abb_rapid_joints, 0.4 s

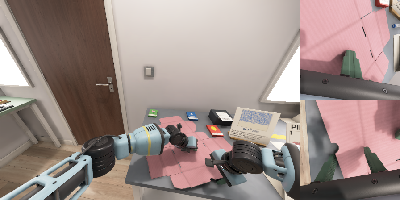R joints 116 50 -106 112 72 -63 -48, 507 -216 23, 23 10 -97, 88 41 26, 60. L joints 97 1 -85 59 78 -38 43, 621 -152 18, 30 -65 -70, -30 -76 57, 0. Torso joints 396. Base. Camera 205 19 528, 86 18 -47, 20 -98 0
T_ROB_R: MoveAbsJ [115.9,49.9,-106.4,112.0,71.7,-63.0,-47.9], vmax, fine, tool0;
T_ROB_R: g_MoveTo 60.3;
T_ROB_L: MoveAbsJ [96.6,0.6,-85.0,58.7,77.7,-38.4,42.6], vmax, fine, tool0;
T_ROB_L: g_MoveTo 0.0;
Set_torso [395.9];
Set_base [0.0,0.0,0.0];

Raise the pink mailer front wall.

T_ROB_R: MoveAbsJ [115.5,56.6,-103.1,114.5,73.7,-53.5,-54.0], vmax, fine, tool0;
T_ROB_R: g_MoveTo 30.0;
T_ROB_L: MoveAbsJ [96.2,-0.2,-85.1,57.0,78.3,-38.6,41.5], vmax, fine, tool0;
T_ROB_L: g_MoveTo 0.4;
Set_base [-0.1,0.0,0.0];
